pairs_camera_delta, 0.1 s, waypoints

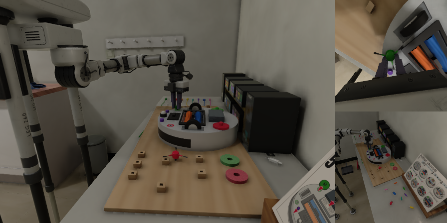R 42 -27 898, 3 96 29, 76 17 -62, 20. Base. Camera 339, -2 -96 -29

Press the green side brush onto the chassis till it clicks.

position x=+0 y=+7 z=+2 rotation rx=-0.1 ry=+0.0 rz=+0.0 grip=-20 | base forward=+0 left=+0 turn_left=+0.0
